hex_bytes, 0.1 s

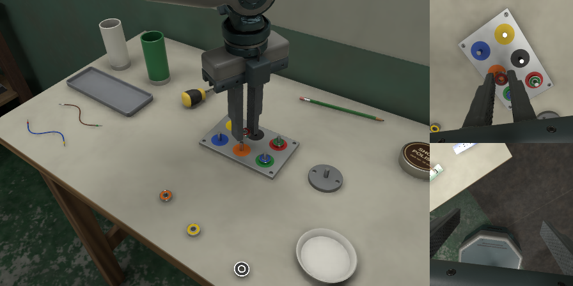R 290 276 -109, 0 100 0, 23 0 -97, 128. L 32 439 478, 0 100 0, 88 0 48, 21. Camera 1293, -4 70 71, 100 5 0

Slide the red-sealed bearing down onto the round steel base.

800800800800800800000722886800800800800FFF
